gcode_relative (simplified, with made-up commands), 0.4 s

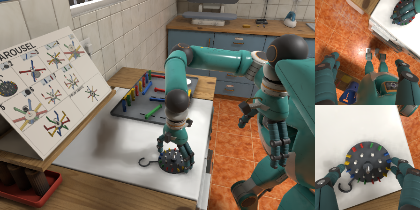R 513 -37 19, 1 -1 -100, -54 84 -1, 109, tips 0 -63 146, 12 63 147, -12 63 147. L 346 136 206, 0 0 -100, 0 -100 0, 126, tips 0 75 145, 12 -74 147, -12 -74 147. Base. Camera 707 483 589, -22 -82 -54, -97 26 -1

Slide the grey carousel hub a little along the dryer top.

T1 G91 G1 X0.0 Y0.0 Z0.0 A0.0 B0.0 C0.0 S86.4
T1 M100 (thumb) 0.0 7.1 1.3
T1 M100 (index) 0.0 -6.2 1.1
T1 M100 (middle) 0.0 -6.3 1.1
